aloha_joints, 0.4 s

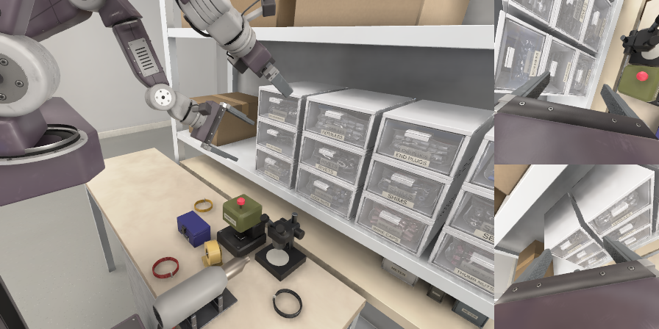R joints 18 12 126 118 27 74, 553 -235 544, 84 16 -52, -10 -90 -42, 110. L joints -44 54 106 35 -41 90, 539 -136 352, 81 -26 -53, -56 -5 -83, 110. Torso joints 868. Camera 57 -697 628, 60 67 -44, 75 -66 3
[-0.762, 0.944, 1.846, 0.604, -0.707, 1.563, 1.00, 0.308, 0.215, 2.196, 2.056, 0.472, 1.284, 1.00, 0.868]

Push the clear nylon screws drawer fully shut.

done
